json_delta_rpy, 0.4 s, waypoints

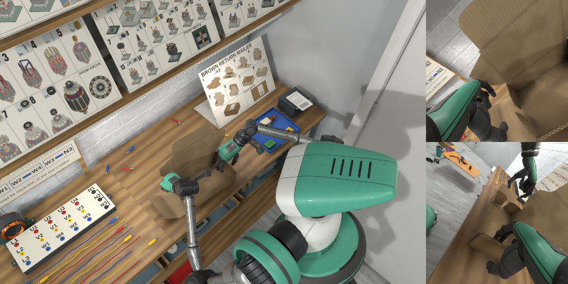R 502 -115 52, 5 2 -100, 21 98 3, 47, tips 15 15 124, 24 78 125, 7 78 125, -10 39 69, -21 39 59. L 537 145 105, 7 0 -100, -99 10 -7, 41, tips 15 -8 117, 15 -85 118, 6 -44 74, -10 -40 66, -22 -39 59. Base. Camera -110 576 1410, 44 -43 -79, -69 -73 1

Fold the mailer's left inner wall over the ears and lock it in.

{"right": {"position": {"x": -0.9, "y": 31.0, "z": 54.6}, "rotation": {"roll": 0.0, "pitch": 1.0, "yaw": 0.1}, "grip": 0.50, "thumb": {"thumb_x": 0.1, "thumb_y": 0.8, "thumb_z": 0.1}, "index": {"index_x": 0.3, "index_y": -0.7, "index_z": 0.0}, "middle": {"middle_x": 0.0, "middle_y": 0.3, "middle_z": 0.0}, "ring": {"ring_x": -0.4, "ring_y": 0.6, "ring_z": -3.6}, "little": {"little_x": 0.2, "little_y": 0.0, "little_z": 0.1}}, "left": {"position": {"x": 0.4, "y": 0.1, "z": -0.2}, "thumb": {"thumb_x": -0.1, "thumb_y": 0.1, "thumb_z": 0.0}, "index": {"index_x": -0.5, "index_y": 0.1, "index_z": -0.4}, "middle": {"middle_x": 0.0, "middle_y": 0.0, "middle_z": 0.1}, "ring": {"ring_x": 0.0, "ring_y": -0.1, "ring_z": 0.0}, "little": {"little_x": 0.1, "little_y": 0.0, "little_z": 0.0}}}
